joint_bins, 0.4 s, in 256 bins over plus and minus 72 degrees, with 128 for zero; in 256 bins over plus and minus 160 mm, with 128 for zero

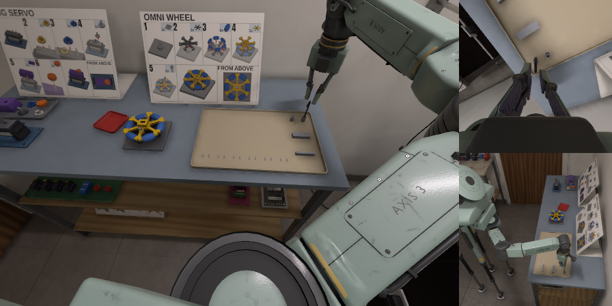R joints 53 114 -91 78 -68 93 45, 795 -126 121, 2 -1 -100, 34 94 0, 15. Torso joints 606. Base. Camera 230 16 489, 60 13 -79, 21 -98 0

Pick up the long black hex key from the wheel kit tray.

130 121 132 135 119 127 133 32 128 128 128 128
